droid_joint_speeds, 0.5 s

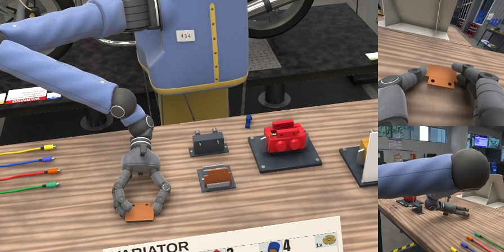R joints 110 54 -124 128 -38 -68 -132, 838 -295 22, 93 -12 -35, -7 -99 15, 63, tips 0 -44 176, 15 34 177, -15 49 178. Torso joints 648. Camera 1875 -271 1034, -80 9 -59, 16 99 -6

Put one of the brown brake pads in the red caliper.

[0.16, -0.10, 0.22, -0.19, -0.73, 0.91, 0.48, 0.69, 0.000, 0.000, 0.000, 0.000, 0.000, 0.000, 0.000, 0.000, 0.000, 0.000]
